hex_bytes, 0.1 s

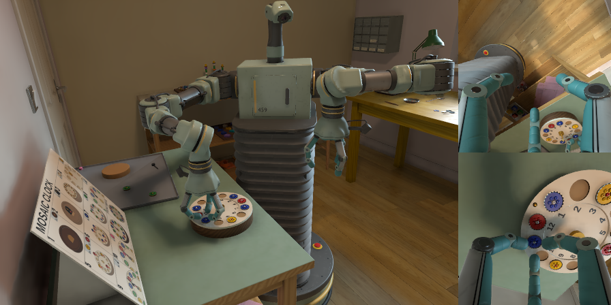R -98 517 768, 0 100 0, 95 0 33, 25, tips 0 -20 133, 18 11 133, -18 10 133. L 268 421 861, 0 100 0, 24 0 -97, 80, tips 0 48 147, 42 -24 147, -41 -24 146. Base. Camera 1368, -2 39 92, 100 6 0

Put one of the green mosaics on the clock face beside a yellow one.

8127F77F6800800800D45800800800800800800800800800800800800800800800703800800800800800800800800800800800800
